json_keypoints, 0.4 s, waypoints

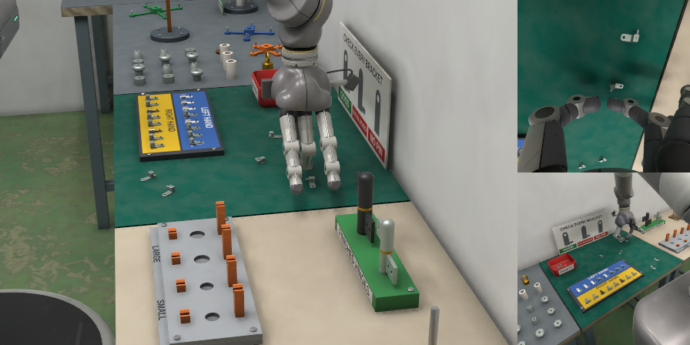R 683 -229 814, 0 -5 -100, 8 -100 5, 9, tips 0 -17 158, 30 125 157, 0 15 160, -30 123 159. Camera 521 -1571 1446, 6 90 -43, 100 -8 -2
{"arm": {"points": [683.3, -223.2, 933.4, 681.9, -214.5, 812.8, 684.1, -243.3, 814.2], "thumb": [0.0, -17.0, 158.1], "index": [30.3, 124.8, 156.6], "middle": [0.0, 15.2, 160.5], "ring": [-30.3, 122.8, 158.7]}}

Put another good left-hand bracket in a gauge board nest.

{"arm": {"points": [700.9, -241.0, 930.5, 701.2, -232.6, 809.9, 700.7, -261.6, 811.4], "thumb": [0.0, -16.7, 158.3], "index": [30.3, 124.5, 157.2], "middle": [0.0, 15.3, 160.4], "ring": [-30.3, 125.6, 156.2]}}
